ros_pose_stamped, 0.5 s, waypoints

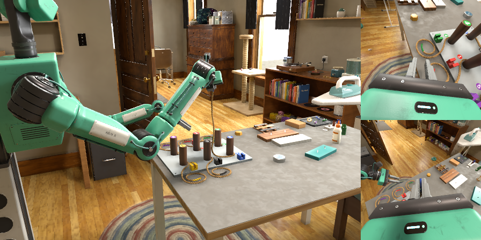R 781 20 1138, 56 68 -48, 83 -52 23, 6. L 760 263 866, 72 -35 -60, -44 -90 0, 22. Base. Camera 145 -1182 1420, 35 89 -31, 93 -37 -3
right_pose: {position: {x: 0.7807, y: 0.0197, z: 1.1383}, orientation: {x: -0.722, y: -0.466, z: -0.487, w: 0.157}}
right_gripper: {position: 0.0059}
left_pose: {position: {x: 0.7596, y: 0.2633, z: 0.8661}, orientation: {x: 0.872, y: -0.201, z: 0.435, w: 0.098}}
left_gripper: {position: 0.0221}
base: {forward: 0.0000, left: 0.0000, turn_left: 0.000}

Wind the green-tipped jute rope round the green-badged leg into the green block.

right_pose: {position: {x: 0.8879, y: 0.0185, z: 1.0995}, orientation: {x: -0.722, y: -0.464, z: -0.489, w: 0.157}}
right_gripper: {position: 0.0004}
left_pose: {position: {x: 0.7596, y: 0.2630, z: 0.8662}, orientation: {x: 0.872, y: -0.202, z: 0.435, w: 0.098}}
base: {forward: 0.0001, left: 0.0001, turn_left: 0.000}
